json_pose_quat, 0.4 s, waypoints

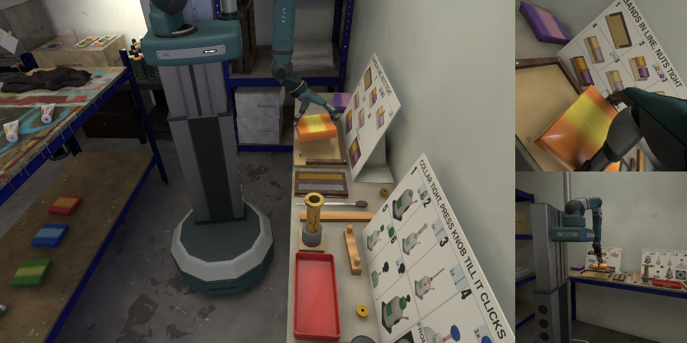R 151 440 125, 16 0 -99, 1 100 0, 96, tips 16 -23 117, 21 117 117, 5 116 120. Base. Camera 1133 200 735, -77 2 -64, 7 100 -6
{"arm": {"position": [0.151, 0.440, 0.125], "rotation": [0.078, 0.007, 0.997, -0.001], "gripper": 0.096, "thumb": [0.016, -0.023, 0.117], "index": [0.021, 0.117, 0.117], "middle": [0.005, 0.116, 0.120]}, "base": [0.000, 0.000, 0.000]}

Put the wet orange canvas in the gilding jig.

{"arm": {"position": [0.150, 0.440, 0.125], "thumb": [0.015, -0.017, 0.119], "index": [0.021, 0.112, 0.119], "middle": [0.005, 0.107, 0.123]}, "base": [-0.030, 0.002, -0.105]}
